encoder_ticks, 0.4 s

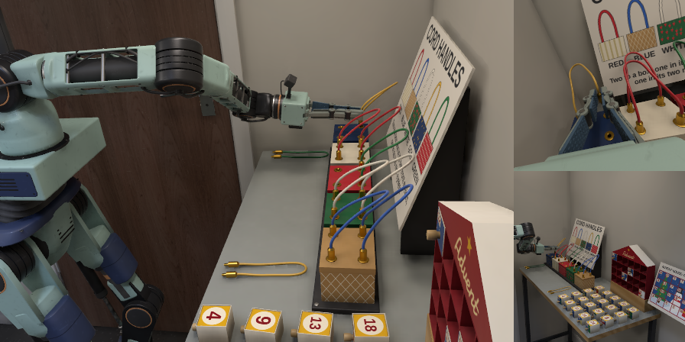R joints 3 86 58 93 7 -83 122, 713 319 154, 99 4 -13, 3 -100 -2, 10. Torso joints 414. Base. Camera 725 -816 584, -22 86 -45, 98 19 -11
2079,3028,2711,3102,2132,1109,3438,10,414,0,0,2048

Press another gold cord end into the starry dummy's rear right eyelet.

2048,3075,2678,3051,2085,1078,3469,0,414,0,0,2048
